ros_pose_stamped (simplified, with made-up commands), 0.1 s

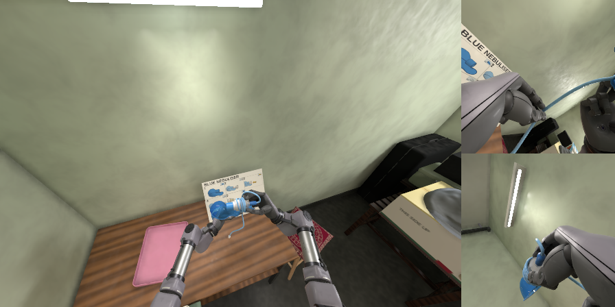R 589 -24 490, -39 87 30, 86 23 46, 28, tips 14 24 125, 22 66 125, 5 68 126, -12 43 56, -28 40 51. L 643 8 339, 19 -97 15, -98 -20 -5, 0, tips 14 -37 126, 21 -53 126, 5 -51 127, -11 -40 61, -27 -38 55. Base. Head 6 40. Camera 245 9 1028, 76 8 -64, 10 -99 0
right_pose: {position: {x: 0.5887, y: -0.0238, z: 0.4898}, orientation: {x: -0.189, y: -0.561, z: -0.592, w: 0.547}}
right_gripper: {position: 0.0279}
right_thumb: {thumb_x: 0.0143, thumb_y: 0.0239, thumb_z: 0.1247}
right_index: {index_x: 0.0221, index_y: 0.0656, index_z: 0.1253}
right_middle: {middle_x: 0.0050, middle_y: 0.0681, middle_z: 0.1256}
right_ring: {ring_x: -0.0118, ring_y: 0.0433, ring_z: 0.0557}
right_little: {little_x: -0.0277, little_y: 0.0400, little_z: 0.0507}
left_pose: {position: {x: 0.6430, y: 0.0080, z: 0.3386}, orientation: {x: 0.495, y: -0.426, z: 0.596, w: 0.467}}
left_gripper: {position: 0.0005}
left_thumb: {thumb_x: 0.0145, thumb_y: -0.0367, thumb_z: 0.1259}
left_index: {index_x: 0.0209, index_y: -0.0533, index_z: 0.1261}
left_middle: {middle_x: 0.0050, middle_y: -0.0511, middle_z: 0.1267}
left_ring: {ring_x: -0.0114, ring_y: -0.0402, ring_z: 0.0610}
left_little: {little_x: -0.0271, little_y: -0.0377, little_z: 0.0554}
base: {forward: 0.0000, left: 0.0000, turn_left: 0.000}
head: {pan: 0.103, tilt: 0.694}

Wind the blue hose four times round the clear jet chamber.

right_pose: {position: {x: 0.5887, y: -0.0238, z: 0.4900}, orientation: {x: -0.189, y: -0.560, z: -0.593, w: 0.547}}
right_gripper: {position: 0.0131}
right_thumb: {thumb_x: 0.0164, thumb_y: 0.0449, thumb_z: 0.1187}
right_index: {index_x: 0.0211, index_y: 0.0565, index_z: 0.1225}
right_middle: {middle_x: 0.0050, middle_y: 0.0571, middle_z: 0.1216}
right_ring: {ring_x: -0.0116, ring_y: 0.0433, ring_z: 0.0556}
right_little: {little_x: -0.0274, little_y: 0.0397, little_z: 0.0514}
left_gripper: {position: 0.0000}
left_thumb: {thumb_x: 0.0165, thumb_y: -0.0549, thumb_z: 0.1200}
left_index: {index_x: 0.0199, index_y: -0.0452, index_z: 0.1231}
left_middle: {middle_x: 0.0050, middle_y: -0.0429, middle_z: 0.1227}
left_ring: {ring_x: -0.0114, ring_y: -0.0407, ring_z: 0.0580}
left_little: {little_x: -0.0271, little_y: -0.0377, little_z: 0.0540}
base: {forward: 0.0001, left: 0.0001, turn_left: 0.000}
head: {pan: 0.101, tilt: 0.694}
